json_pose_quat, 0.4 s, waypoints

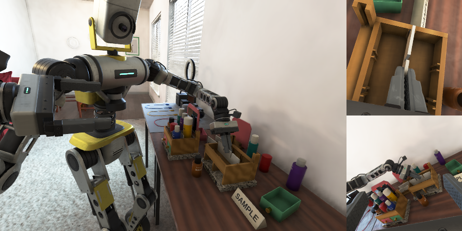R 309 -278 379, 47 88 -10, 79 -47 -39, 110. L 506 170 117, 40 -41 -82, -71 -70 0, 3. Base. Camera 599 -487 473, -46 83 -33, 86 50 5
{"right": {"position": [0.309, -0.278, 0.379], "rotation": [0.454, -0.700, -0.247, -0.493], "gripper": 0.110}, "left": {"position": [0.506, 0.170, 0.117], "rotation": [0.116, 0.879, -0.369, 0.278], "gripper": 0.003}, "base": [0.000, 0.000, 0.000]}

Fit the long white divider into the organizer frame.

{"right": {"position": [0.308, -0.278, 0.379]}, "left": {"position": [0.506, 0.170, 0.116], "rotation": [0.115, 0.879, -0.369, 0.279], "gripper": 0.016}}
